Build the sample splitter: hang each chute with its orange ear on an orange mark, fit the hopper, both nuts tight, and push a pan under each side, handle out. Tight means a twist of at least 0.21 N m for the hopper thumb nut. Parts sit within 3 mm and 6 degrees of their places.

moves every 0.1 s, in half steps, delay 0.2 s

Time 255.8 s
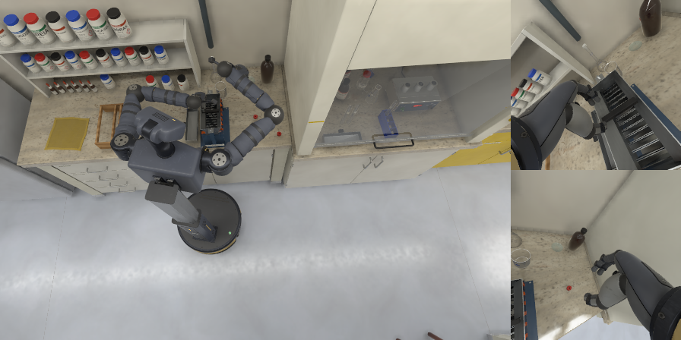C570 R480819493500600501565500576047t515515624i524577625m506578625r490540566l478539560e522790422 L422856481499600501500501400045t515483624i524424626m507424625r490459561l479460556e342810469

R570606470500550500500t500499500i500501500m500501500r500500501 L447470494498516501500r500500502l500500502
R572608469500550500500 L468480497500510500500l500500502
R572608469500550500500i500502500 L484492499500506500500r500500501
R570608470500550500500
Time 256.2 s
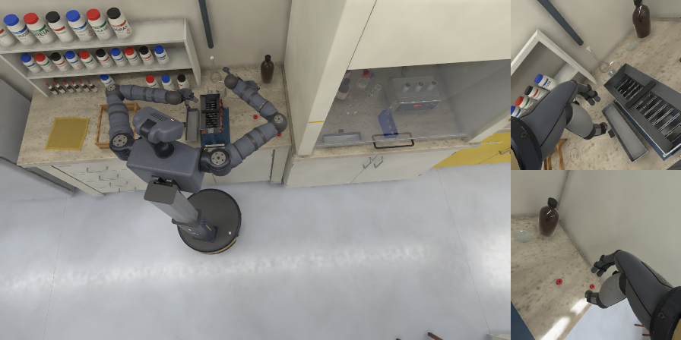C570 R493842487500600500589500547040t515519624i524574625m506574625r490540566l479539560e527799416 L406847479500600500485500401046t515484624i524423626m507423625r490460565l478460558e322805465

R567606469499550498500 Ll501501501
R567606469499552498500 L500500500
R567606469500552500500
R569606468500550500500
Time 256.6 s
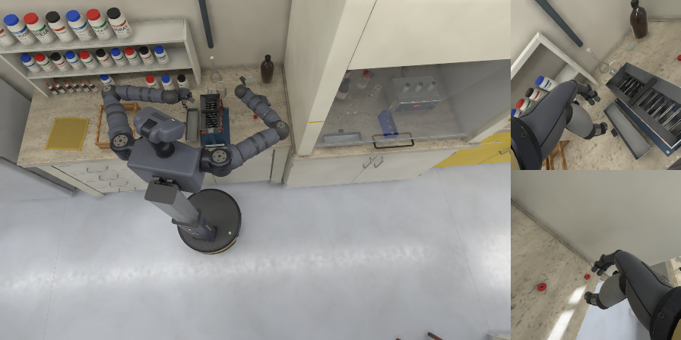C570 R509865480500600500599500511044t515518624i524576625m506576625r490540566l479539560e530809412 L404846479500600500482500402046t515484624i524423626m507423625r490460566l478461559e318804463

R569604468500550500500
R566604472500548500500
R558594473500544500500
R551578477500538500500
